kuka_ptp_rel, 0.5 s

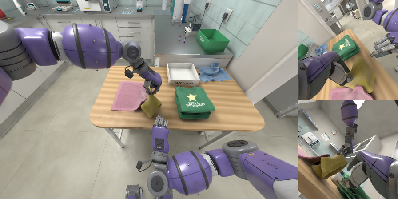R joints 58 26 -109 114 -75 -114 84, 374 -56 873, 86 -26 -43, 47 9 88, 17, tips 15 24 125, 16 70 125, 6 43 75, -10 40 66. L joints 121 26 -108 91 110 -48 -30, 498 -10 936, -1 13 -99, -8 99 13, 0, tips 16 -38 123, 16 -56 125, 7 -45 63, -10 -43 56. Torso joints 433. Base. Head 0 52. Camera 161 0 1309, 62 0 -78, 0 -100 0

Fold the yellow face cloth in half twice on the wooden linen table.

R: GRIP(17.2)
L: PTP_REL {A1 -1.28, A2 4.41, A3 2.88, A4 1.83, A5 2.30, A6 0.37, A7 -4.34}
